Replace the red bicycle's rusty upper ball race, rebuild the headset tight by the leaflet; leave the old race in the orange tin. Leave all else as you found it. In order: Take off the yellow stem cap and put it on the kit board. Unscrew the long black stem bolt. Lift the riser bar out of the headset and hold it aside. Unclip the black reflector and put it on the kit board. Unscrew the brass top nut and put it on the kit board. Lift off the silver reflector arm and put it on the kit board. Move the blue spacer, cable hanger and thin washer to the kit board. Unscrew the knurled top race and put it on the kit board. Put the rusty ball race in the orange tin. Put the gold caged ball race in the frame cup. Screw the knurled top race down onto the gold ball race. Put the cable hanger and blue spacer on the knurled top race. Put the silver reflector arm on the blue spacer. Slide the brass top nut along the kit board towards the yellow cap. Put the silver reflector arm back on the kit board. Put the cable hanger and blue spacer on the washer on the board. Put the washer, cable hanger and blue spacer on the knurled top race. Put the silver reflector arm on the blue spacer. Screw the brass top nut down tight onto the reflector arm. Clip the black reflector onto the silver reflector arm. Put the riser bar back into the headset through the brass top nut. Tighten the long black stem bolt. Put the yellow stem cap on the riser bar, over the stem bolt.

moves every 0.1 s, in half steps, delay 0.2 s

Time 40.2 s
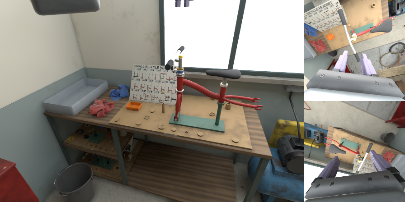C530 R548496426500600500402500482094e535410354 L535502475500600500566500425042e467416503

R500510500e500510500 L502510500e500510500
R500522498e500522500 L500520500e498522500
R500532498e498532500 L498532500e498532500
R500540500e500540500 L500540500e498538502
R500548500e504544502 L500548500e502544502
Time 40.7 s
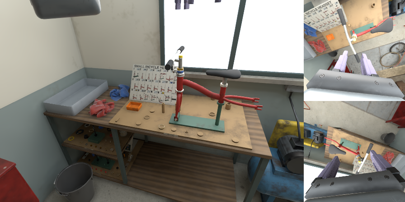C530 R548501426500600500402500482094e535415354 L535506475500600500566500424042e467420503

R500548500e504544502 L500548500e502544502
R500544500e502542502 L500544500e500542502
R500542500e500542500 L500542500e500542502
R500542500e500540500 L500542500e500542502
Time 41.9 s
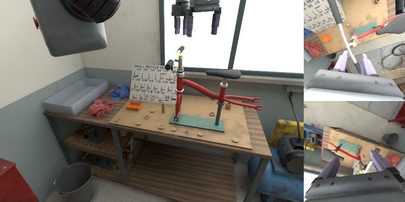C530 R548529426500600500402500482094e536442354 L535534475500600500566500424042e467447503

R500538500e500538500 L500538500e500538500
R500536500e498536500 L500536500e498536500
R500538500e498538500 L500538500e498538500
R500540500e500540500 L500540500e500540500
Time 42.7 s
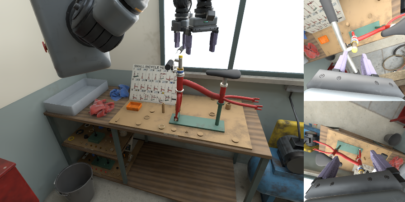C530 R548546426500600500402500482094e535459354 L535551475500600500566500424042e467464503

Re498504500 L502502500
hold
hold
L500518500500500500496
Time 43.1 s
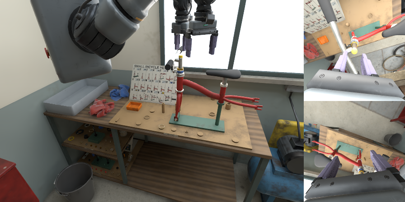C530 R548547426500600500402500482094e535461354 L536552475500600500566500425042e467466502

L500534500500500498495
L500536500
L502530502500500500500
L502526500
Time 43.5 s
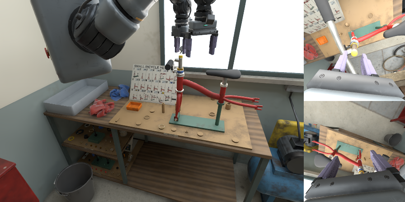C530 R548547426500600500402500482094e535461354 L536557475500600500566500425042e468469504

L500520500
hold
hold
L500500500
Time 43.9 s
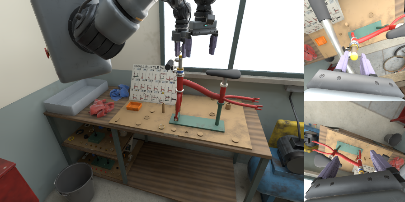C530 R548547426500600500402500482094e535461354 L536561475500600500565500424037e469471505

L500500500500500500464
hold
hold
hold
hold
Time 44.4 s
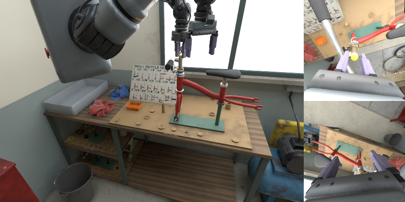C530 R548547426500600500402500482094e535461354 L536561475500600500565500424022e469471505

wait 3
L500490500
L500476500
L494462498
L482458495
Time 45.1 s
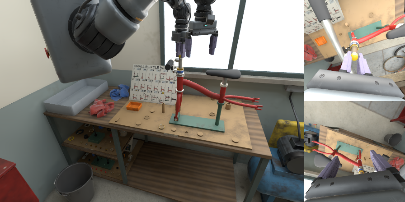C530 R548547426500600500402500482094e535461354 L536560475500600500565500424021e468470504

L448468488
L417484480
L401496478e450482548
L397502475e452486544
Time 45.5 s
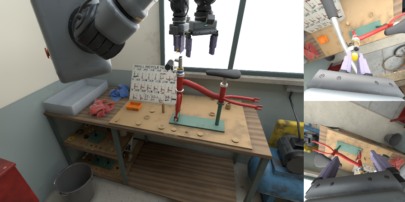C530 R548547426500600500402500482094e535461354 L528552473501600500565500424021e462465510

L397510475e458494542
L401522476
L413544478
L427568483
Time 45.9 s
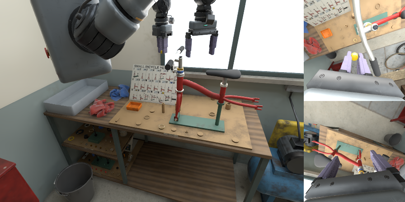C530 R548547426500600500402500482094e535461354 L505553468501600500565500424021e452464519

L452588488
L476600493e534550506
L488606495e540556500
R500500504500500500492 L494604498e540562498
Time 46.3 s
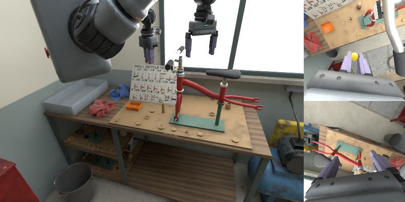C530 R547547426500600500402500482094e535461354 L492570465500600500565500424021e456473523

R495502522 L494606498e538566498
R488504544500500498477 L494606500
R483506569 L494604500
R478506587500498500482 L496604500
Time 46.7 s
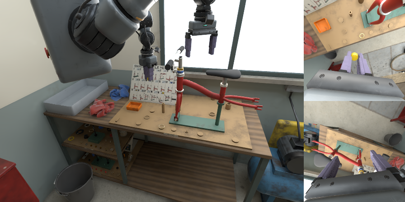C530 R547547429500600500402500482081e535460358 L490593464500600500565500424021e465488522

R476506595 L496604500e527576487
R476508599500500500484 L494606498e523574487
R476508599 L494606498e519576485
R474508599500500500485 L494604498e508584492
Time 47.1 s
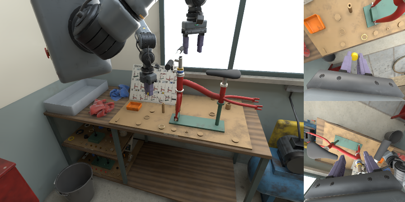C530 R542548448500600500402500481049e534461378 L489616464500600500565500424021e471505520

R476510595 L494604498e494602500
R478514585502500500497 L496604500e482608503
R487526557 L494606500e474612499
R493532528 L494604498e468606495
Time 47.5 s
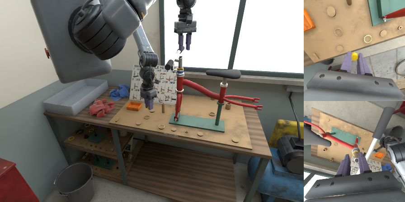C530 R537550470500600499402500481024e528464399 L488640464500600500565500424021e470526518

R498522508 L494596496e470590491
L496582498e481566483
R502500500 L500558500e489542483
L502536500500502498519e488530491
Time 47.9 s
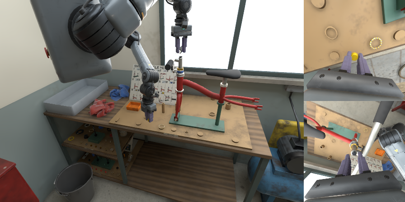C530 R535556475500600500402500481024e528467402 L487662463500600500566500424021e465546516

L500518500e490518498
Le494508502
hold
hold
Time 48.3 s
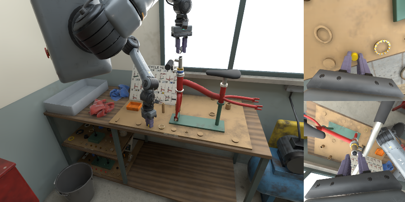C530 R536555475500600500402500481024e528467402 L487669463501600500565500424021e463550515

hold
hold
hold
R500514500
R500528498500498500500
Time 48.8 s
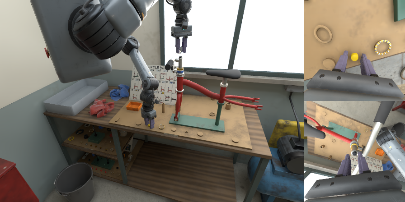C530 R536555475500600500402500481024e528467402 L487669463500600500565500424040e463550515

R498528498
R500520500500500500476
R500512500
R500504500
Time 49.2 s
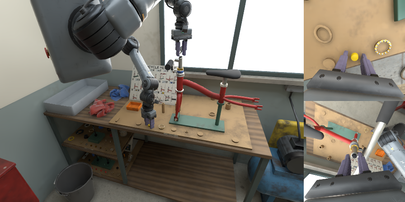C530 R536560475500600500402500480024e529470403 L487669463500600500565500424040e463550515

hold
hold
hold
hold
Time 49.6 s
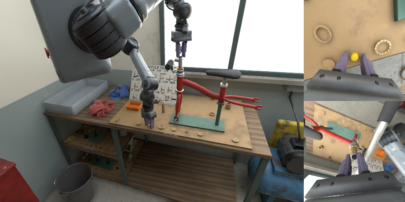C530 R536561475500600500402500481012e530470403 L487669463501600500565500424040e463550515

hold
R500500500500484500500 L500478500500506500500
R500500500500464500500e490486500 L500454502500516500504
R500500500500432500500 L501430512500524500500
R500500500500404500500 L499416520500530502506
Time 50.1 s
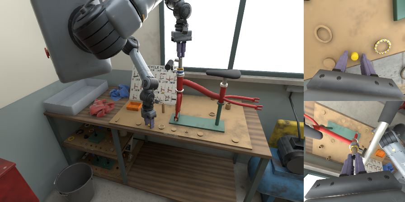C530 R536561475500600500404500472011e529469403 L487666463501600500562500422040e464547516

R500500500500394500500 L499410530500534502500
R498500500500392498500e474470505 L498408536500534500506e496418538
R498500500500390498500 L496408540500534500500
R498500500500392500500 L496408538500536502500
